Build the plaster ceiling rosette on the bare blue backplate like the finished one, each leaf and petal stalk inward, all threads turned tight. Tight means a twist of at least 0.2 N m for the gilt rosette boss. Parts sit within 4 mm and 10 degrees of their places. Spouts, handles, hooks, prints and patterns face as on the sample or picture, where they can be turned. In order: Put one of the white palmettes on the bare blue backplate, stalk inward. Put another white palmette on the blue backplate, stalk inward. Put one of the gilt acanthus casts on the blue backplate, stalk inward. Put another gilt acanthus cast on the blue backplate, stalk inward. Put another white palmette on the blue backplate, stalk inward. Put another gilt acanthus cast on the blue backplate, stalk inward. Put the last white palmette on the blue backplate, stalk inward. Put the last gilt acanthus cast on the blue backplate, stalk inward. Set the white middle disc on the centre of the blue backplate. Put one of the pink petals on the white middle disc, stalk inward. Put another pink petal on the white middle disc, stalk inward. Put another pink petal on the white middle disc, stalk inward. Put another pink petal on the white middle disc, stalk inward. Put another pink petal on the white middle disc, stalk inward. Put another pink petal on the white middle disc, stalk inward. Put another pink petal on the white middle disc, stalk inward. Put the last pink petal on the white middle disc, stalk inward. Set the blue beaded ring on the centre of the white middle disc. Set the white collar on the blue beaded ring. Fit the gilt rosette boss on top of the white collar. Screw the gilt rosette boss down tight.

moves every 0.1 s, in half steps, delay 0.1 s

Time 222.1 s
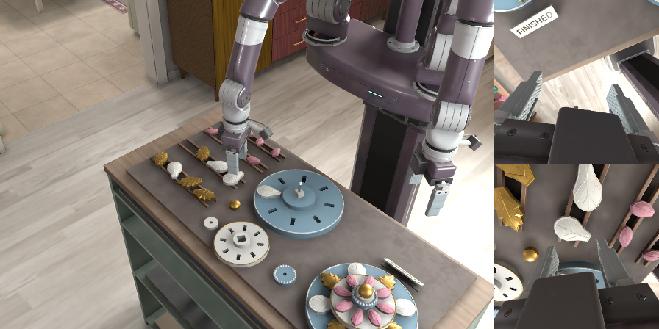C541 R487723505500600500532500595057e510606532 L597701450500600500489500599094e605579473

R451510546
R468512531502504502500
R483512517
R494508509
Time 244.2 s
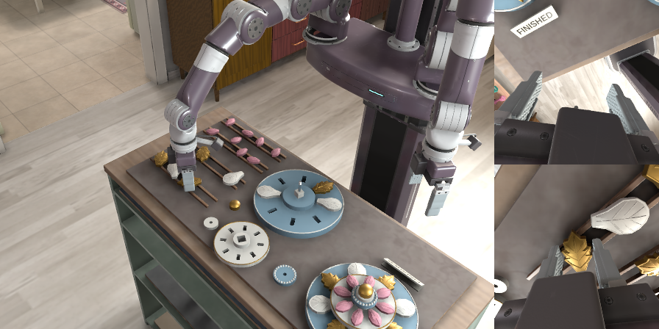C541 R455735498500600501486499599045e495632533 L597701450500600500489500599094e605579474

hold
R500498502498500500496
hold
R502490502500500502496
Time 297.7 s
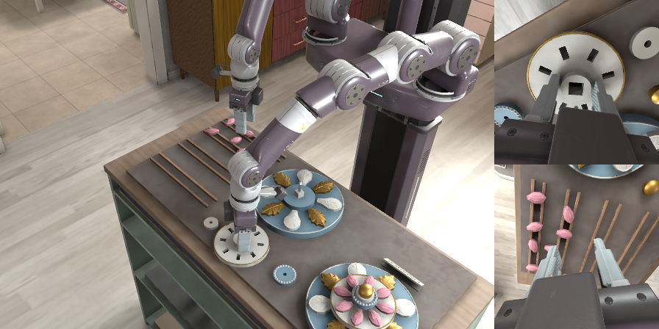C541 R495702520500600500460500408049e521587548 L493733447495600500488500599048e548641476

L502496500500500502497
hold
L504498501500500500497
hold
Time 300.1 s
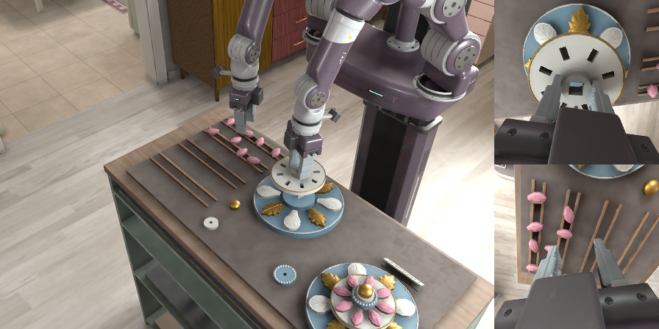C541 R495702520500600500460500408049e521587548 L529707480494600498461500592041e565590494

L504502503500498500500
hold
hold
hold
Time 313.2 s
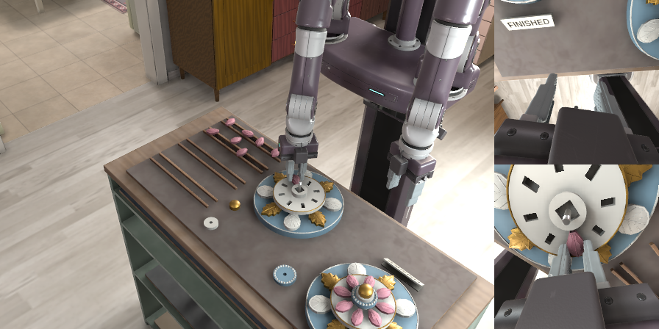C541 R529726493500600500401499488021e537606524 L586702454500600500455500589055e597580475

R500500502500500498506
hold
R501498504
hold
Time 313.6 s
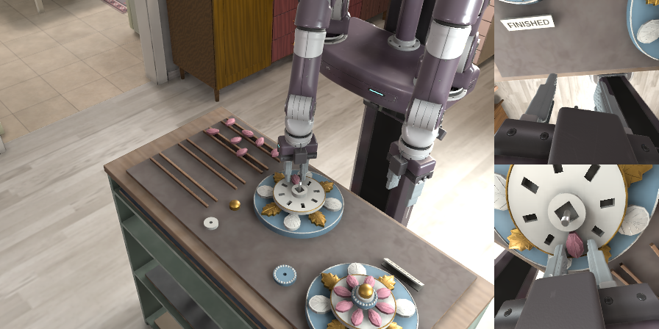C541 R529726493500600500401500488031e537606524 L586702454500600500455500589055e597580475

hold
hold
hold
R500496502
R500482502
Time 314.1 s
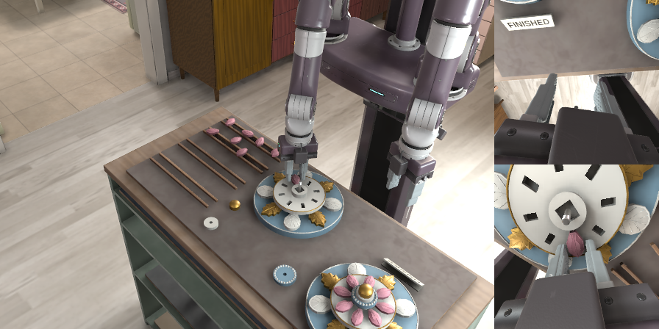C541 R529726493500600500401500488027e537606524 L586702454500600500455500589055e597580475

R497466507500504502500
R483462525500514502500
R465466544500526500511
R450480560500534500500
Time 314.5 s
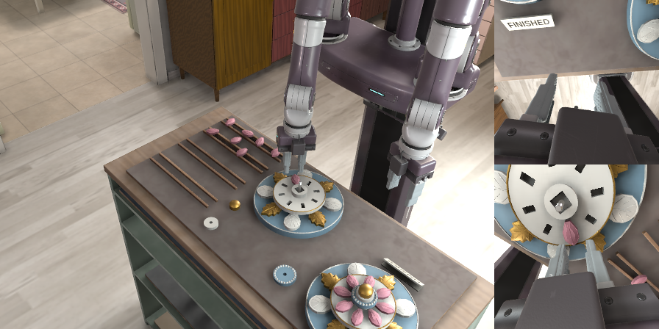C541 R526720497500600500400500495027e537601527 L586702454499600500455500589055e597580475

R442492569500538500500
R440500572502540500500
R439504574502540500500
R439506574500540500500
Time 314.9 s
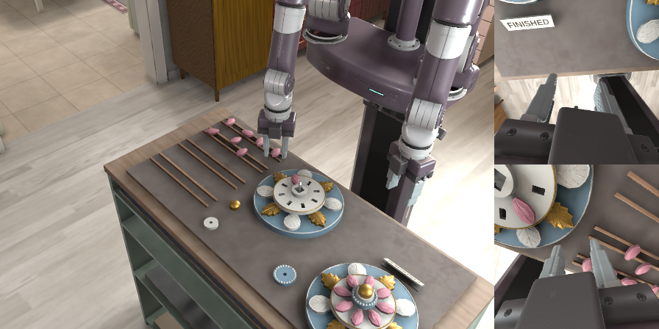C541 R514718510500600500402500522038e529597534 L586702454500600500455500589055e597580475

R439506574500540500500
R439506574502540502500
R439508574502540502500
R440510572502538500500
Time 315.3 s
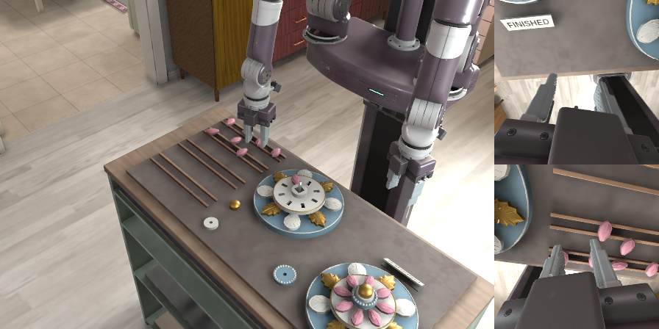C541 R501720525500600500413500549038e518597542 L586702454500600500455500589055e597580475

R442512573502538500500
R445514567502536500500
R452516558500534502500
R466518542500526502500
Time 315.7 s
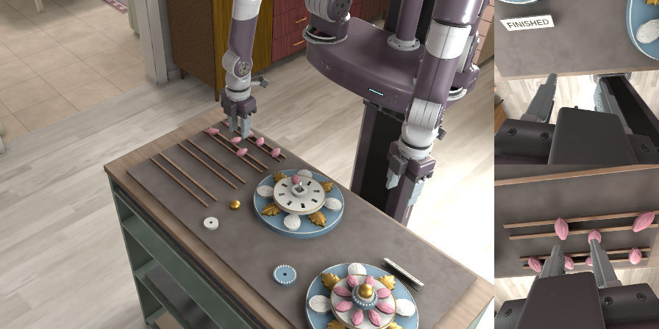C541 R489722540501600500429501570038e508599552 L586702454500600500455500589055e597580475

R481518525502516502500
R492512511502508500500
hold
R500498502
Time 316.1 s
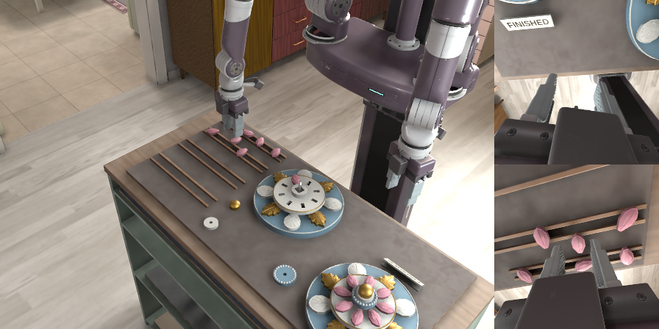C541 R485726544501600500437500578038e504602555 L586702454500600500455500589055e597580475

hold
R502500502
R502514502
R501528504
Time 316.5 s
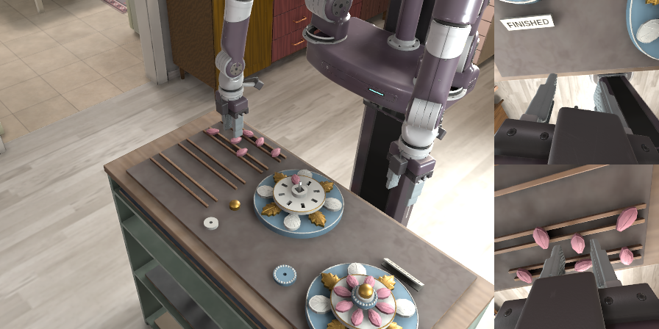C541 R485726544500600500437500578038e503602555 L586702454500600500455500589055e597580475

R501534504
R500532502
R502524500
R504516501
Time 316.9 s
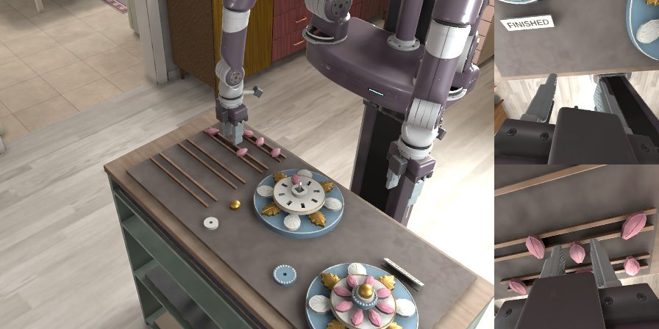C541 R485733545501600500437500578038e501608554 L586702454500600500455500589055e597580475

hold
R502500502
hold
R500498502500500502496
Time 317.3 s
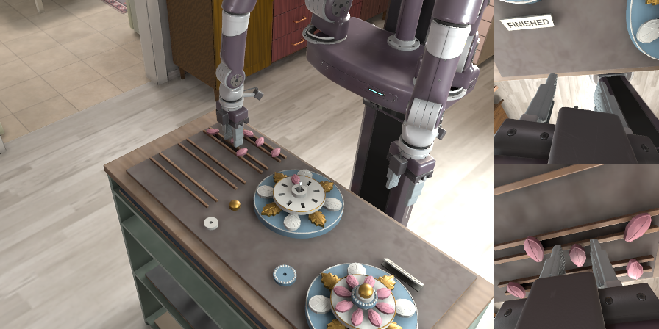C541 R485735545500600500437500578038e500610553 L586702454500600500455500589055e597580475

hold
R502498500500500500496
hold
R502500502500500500496
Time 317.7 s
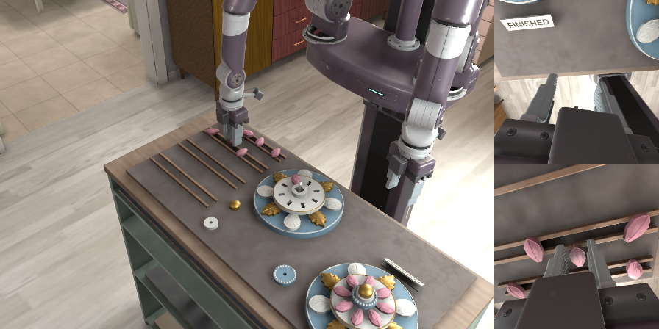C541 R485735545500600500437500578030e500610553 L586702454500600500455500589055e597580475

R502500502
R502498502500500500496
R502498500
R502498500500500500496
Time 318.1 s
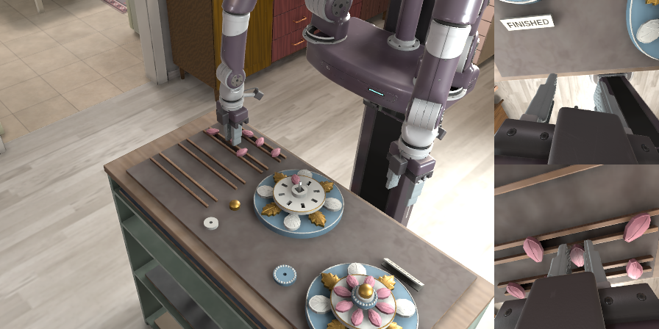C541 R485735545500600500437500578022e500610553 L586702454500600500455500589055e597580475

hold
R500490502500500500496
R500474502500500500505
R506456489500502500500
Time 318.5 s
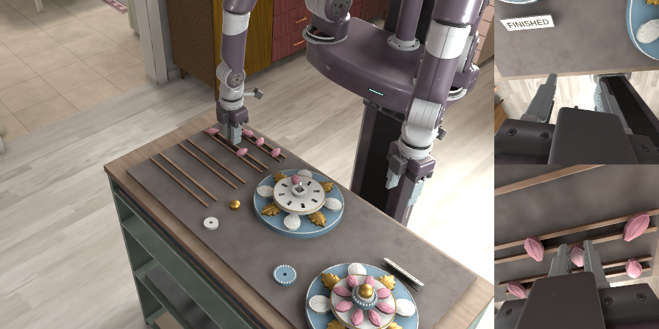C541 R485733545500600500437500578021e500609553 L586702454500600500455500589055e597580475

R516446468500510500500
R529448444500516500500
R539458422500520500500
R544470408500522500500
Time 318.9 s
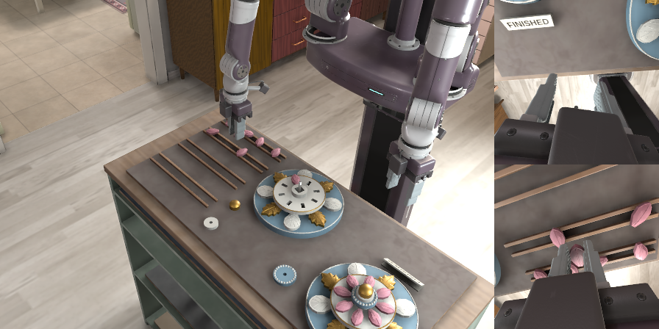C541 R489723536499600500444499583021e507601551 L586702455500600500455500589055e597580475

R547480403498524500500
R547484401498524500500
R549484403498524498500
R547484403498522498500
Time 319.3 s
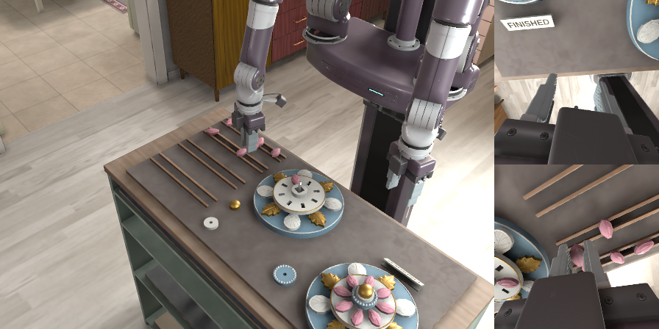C541 R499719515499600501459499591021e517599540 L586702454500600500455500589055e597580475

R547484401498522500500
R547484401498524500500
R547486403498524500500
R543490410498522500500
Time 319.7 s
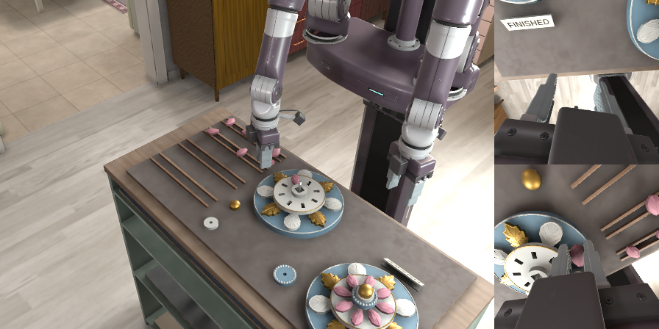C541 R508715495500600501475499597021e525600530 L586702454500600500455500589055e597580475

R539496422498518500500
R529504440498514500500
R517510463498510500500
R509510483
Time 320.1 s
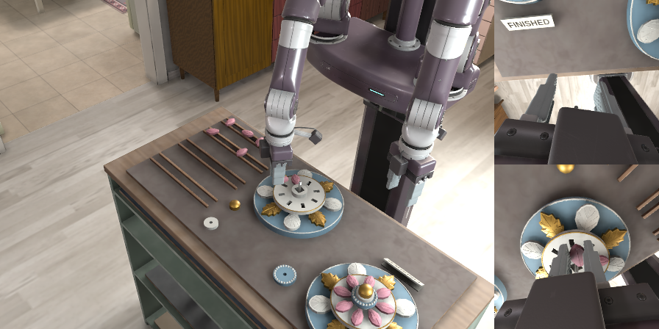C541 R516715479500600501486499599021e531605523 L586702454500600500455500589055e597580475

R503504494498502500500
hold
hold
R500516502
R500530502
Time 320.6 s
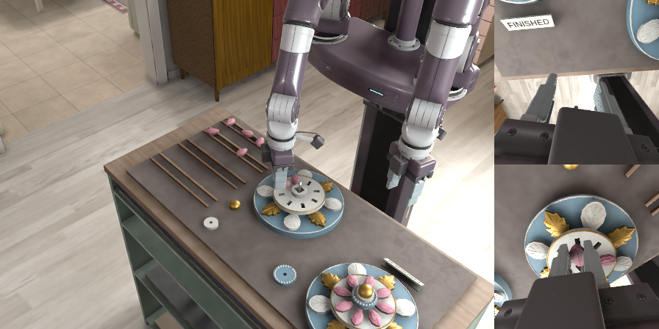C541 R516716478500600500488500599021e532607521 L586702454500600500455500589055e597580475

R500534502
R500528502
R500520502
R501514504
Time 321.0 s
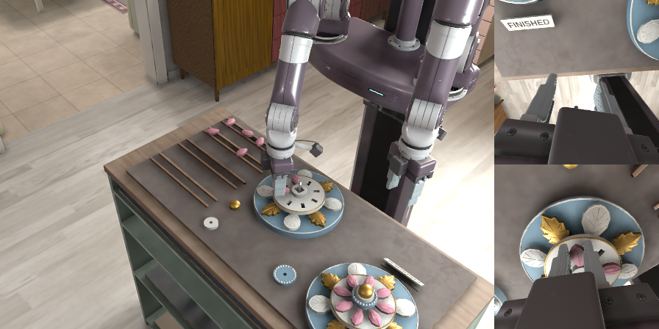C541 R516723478500600500488500599021e531612519 L586702454500600500455500589055e597580475

R501516504
R501522504
R502522502
hold
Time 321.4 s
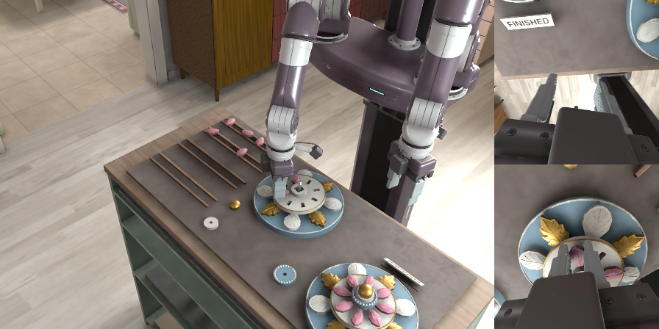C541 R516724478500600499488501599022e531613519 L586702455499600500455500589055e597580475

hold
R499510504
R499500504500500500510
R500498502500500500506
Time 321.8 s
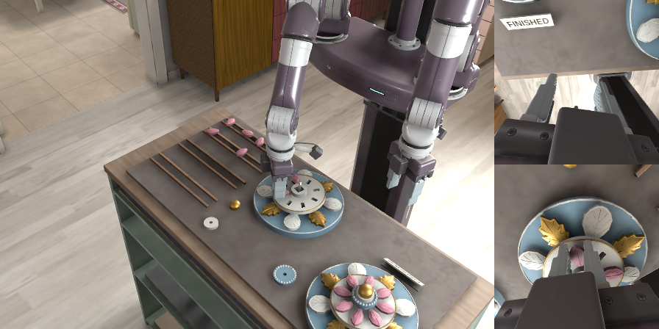C541 R516724478500600500488500599021e531613519 L586702455499600500455500589055e597580475

R500498502
R501496504
R503494505
R501486504
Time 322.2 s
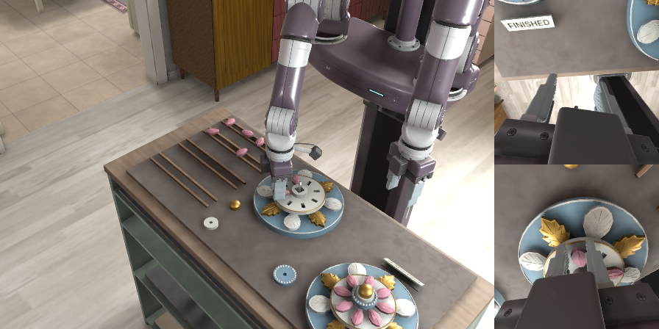C541 R516725478500600500488500599027e531613519 L586702454500600500455500589055e597580475

R500476502
R500466502
R500462502500500500511
R500468502
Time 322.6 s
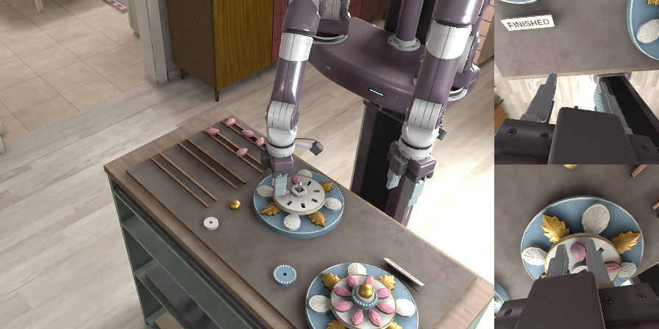C541 R516720478500600500488500599027e531610520 L586702454500600500455500589055e597580475

R500478502
R500488502
hold
hold
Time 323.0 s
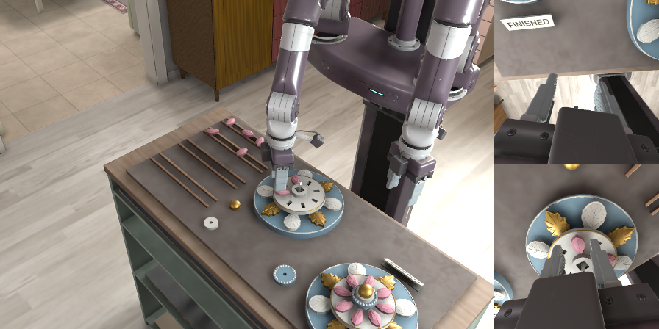C541 R516715478500600500488500599038e532606522 L586702454500600500455500589055e597580475

R501500504
hold
hold
hold
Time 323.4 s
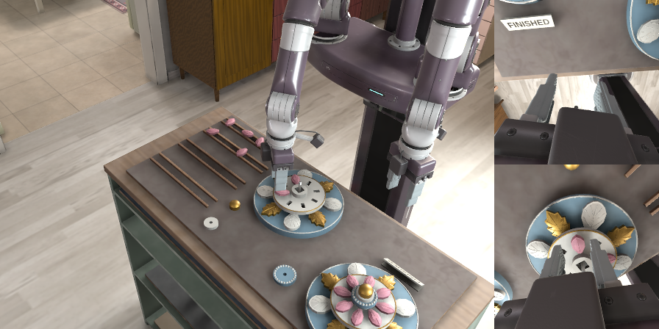C541 R516715478500600500488500599038e532606522 L586702454500600500455500589055e597580475

R500504502501500506500
R501510504499500514500
R503514505496498520500
R503516505496498524500
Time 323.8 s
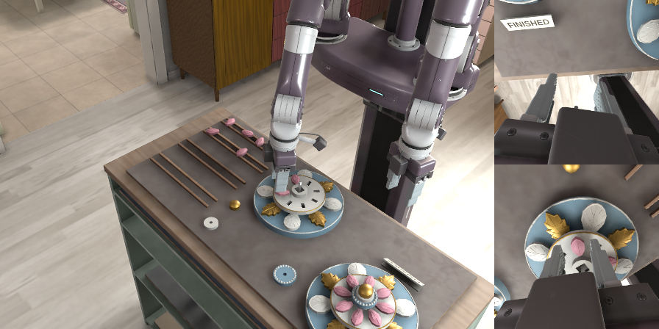C541 R516717478494600500488500599038e533607521 L586702454500600500455500589055e597580475

R506518503498498524500
R504518503496500520500
R500518502497500514500
R497518504
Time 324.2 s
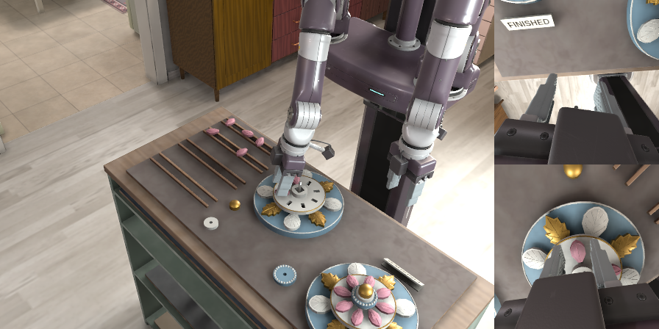C541 R517721478479598497487500599038e539609520 L586702454500600500455500589055e597580475

R495516503
R495510503
hold
hold
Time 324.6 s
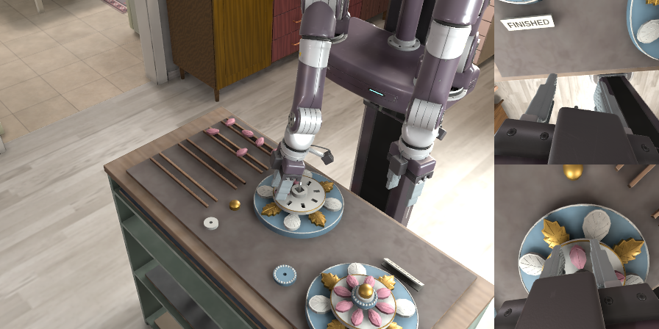C541 R516724478477597497487500599038e539612519 L586702454500600500455500589055e597580475

R502498502
R502498502500500500496
hold
R500498502500500500496
hold
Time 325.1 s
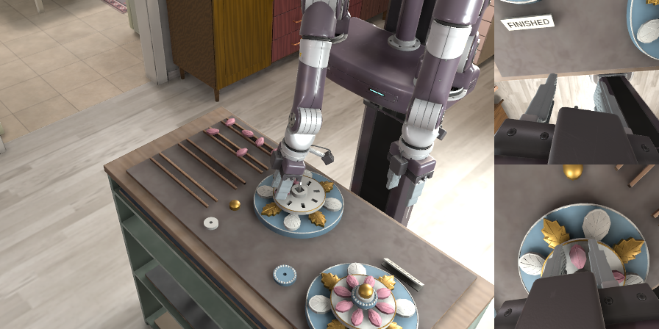C541 R517724478477597497487500599030e539612519 L586702454500600500455500589055e597580475

R499498504498500500496
hold
R500498502500500500496
R500498502
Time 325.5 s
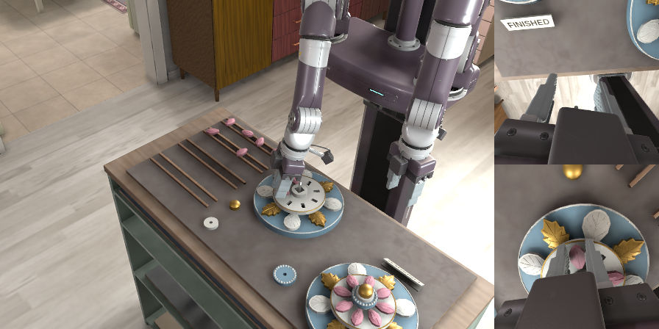C541 R516724478477597497487500599022e539612519 L586702454500600500455500589055e597580475

R500498502500500500496
hold
R502498502500500500496
R502496502500500498505
R502492502500500492500
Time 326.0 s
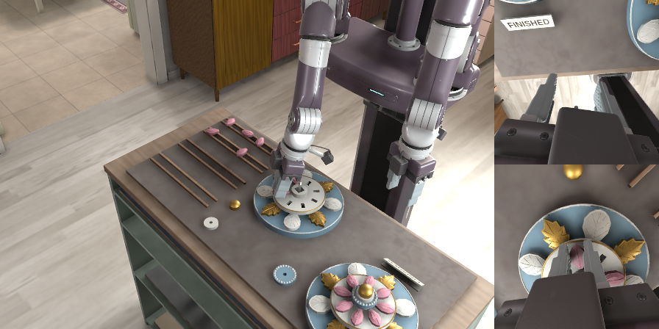C541 R516724478477597497487500599022e539612519 L586702454500600500455500589055e597580475

R499490504501500486500
R499490504504500480500
R501492504504502476500
R502492502502502478500
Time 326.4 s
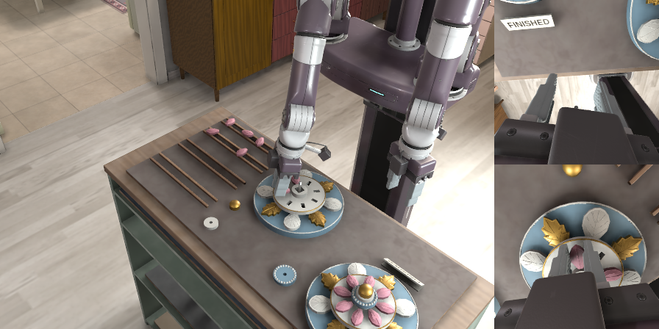C541 R516723478486599499487500599021e536610519 L586702454500600500455500589055e597580475

R502496502501500482500
R502496502500500488500
hold
hold
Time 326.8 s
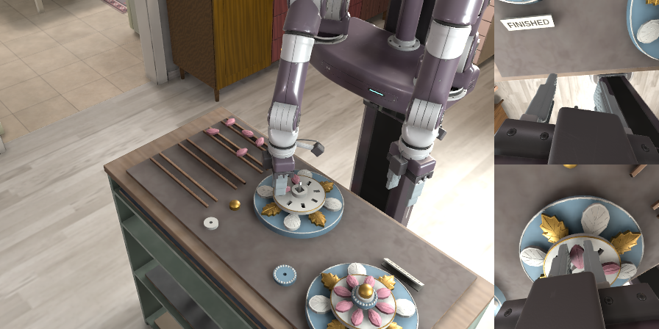C541 R517722478499600500488500599021e532611519 L586702454500600500455500589055e597580475

hold
R500502502
R500506502500498500500
R500508502
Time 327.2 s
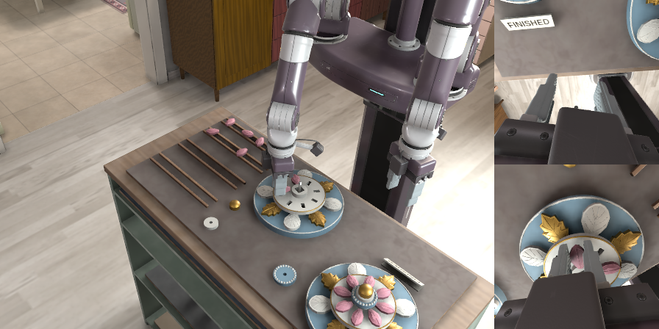C541 R517722478500600500488500599021e531611519 L586702454500600500455500589055e597580475

R500508502
R502508502
R502508502
R502512502
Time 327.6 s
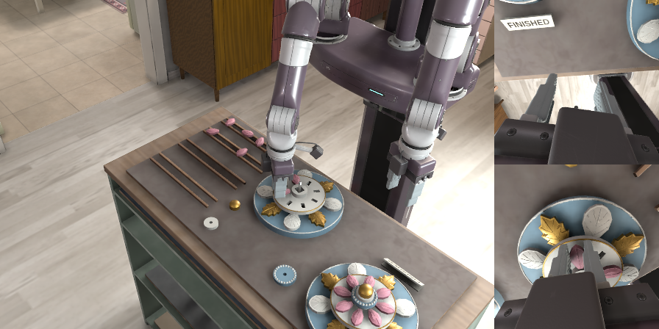C541 R517724478500600500487500599021e531613519 L586702454500600500455500589055e597580475

R499516504
R499512504
hold
hold
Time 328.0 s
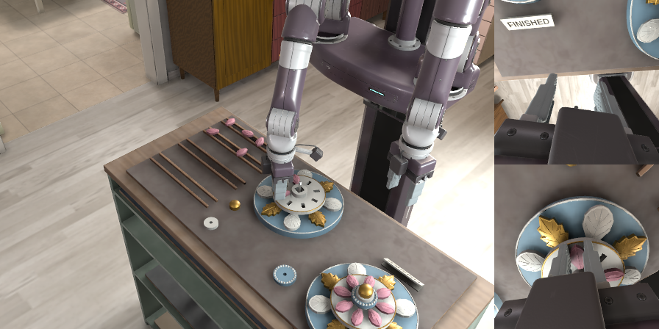C541 R517726478500600500487500599021e531614518 L586702454499600500455500589055e597580475

R500510502
R500512502
hold
hold
R499506504
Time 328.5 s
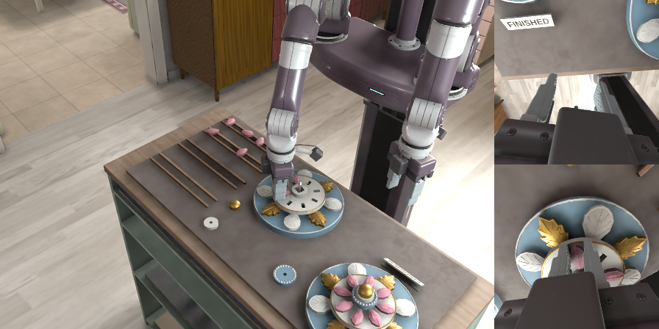C541 R517726478500600500487500599021e531614518 L586702455499600500455500589055e597580475

R499498504
hold
hold
hold
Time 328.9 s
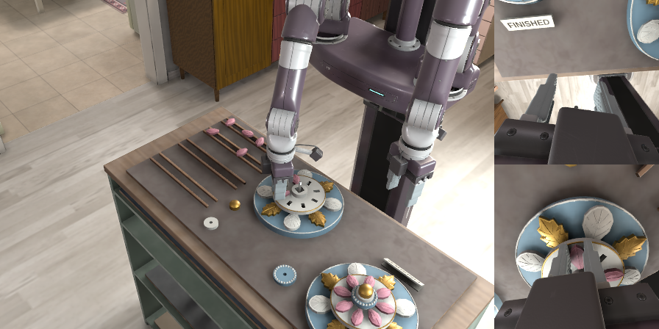C541 R516726478500600500487500599021e531614518 L586702454500600500455500589055e597580475

R502500502
R502504502
R502502502
R502500502500502500510
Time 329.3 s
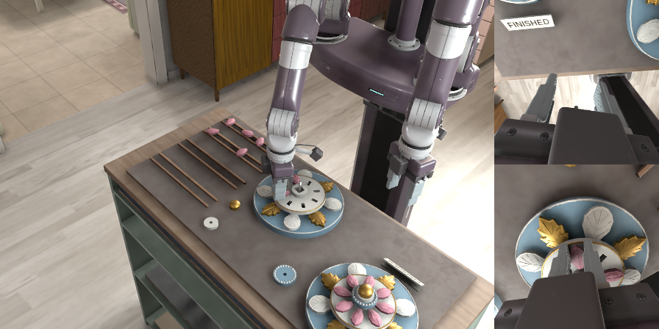C541 R517726478500600500487500599021e531614518 L586702454500600500455500589055e597580475

R502500502500502500506
R500496502
R500482502
R499468506
